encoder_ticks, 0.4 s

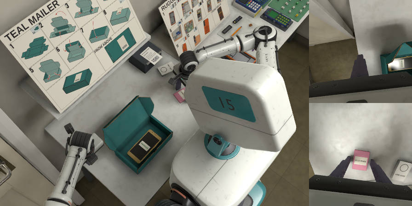R joints 80 60 -94 119 80 -82 -17, 384 -258 833, -1 0 -100, 97 -23 0, 74. L joints 122 56 -125 119 95 -71 58, 428 260 933, 14 0 -99, 1 -100 0, 0. Torso joints 347. Base. Camera -13 371 2100, 32 -35 -88, -74 -68 0
2962,2735,974,3398,2955,1120,1851,74,3436,2689,627,3404,3127,1237,2713,0,347,0,0,2048

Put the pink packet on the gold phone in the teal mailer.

2961,2734,974,3397,2953,1121,1851,70,3436,2689,627,3404,3127,1237,2713,0,347,0,0,2048
